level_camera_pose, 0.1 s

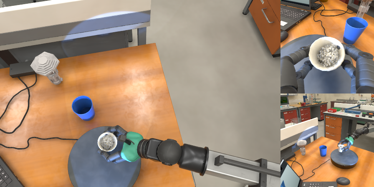R -122 834 191, -82 52 23, 27 0 96, 47, tips 19 -34 146, 18 29 147, -18 26 146, -18 -27 147. Camera 946, -1 91 42, 100 1 0
R470708298418552523527500596047t500500500i500500500m500500500r500500500

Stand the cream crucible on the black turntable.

R467711289419556518522501598032t500512498i500480495m500481495r500519495
